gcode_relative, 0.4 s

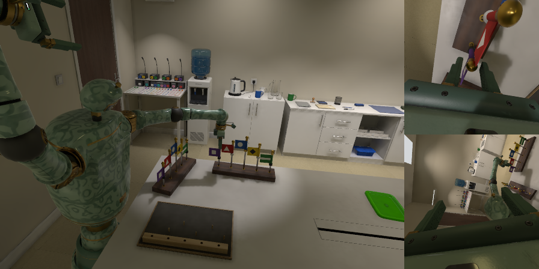R 207 -245 895, 25 95 -21, 46 -31 -84, 110. L 527 605 189, 2 0 -100, 17 -99 0, 34. Base. Camera 682 -847 901, -17 90 -40, 98 20 3

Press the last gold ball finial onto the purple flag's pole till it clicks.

T2 G91 G1 X0.5 Y-1.2 Z15.5 A0.0 B0.0 C0.0 S36.6
